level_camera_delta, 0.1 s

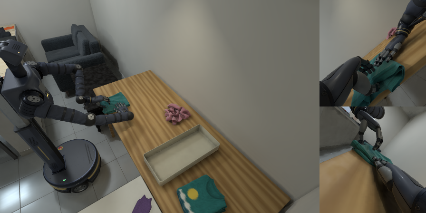R -351 1140 1081, -23 90 37, -48 -43 76, 30, tips 56 104 74, 27 144 97, 5 154 102, -17 145 97, -40 125 83. L -478 1068 1125, 46 87 19, -80 50 -32, 39, tips 15 -20 124, 21 -74 125, 4 -74 125, -13 -74 122, -28 -76 109. Base. Camera 1896, 0 69 72, 100 0 0

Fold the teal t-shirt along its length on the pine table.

R504502502499500500499t501500500i500502498m499500501r499499501l500500500 L500502500500500500504t500504501l500500500 B500500500
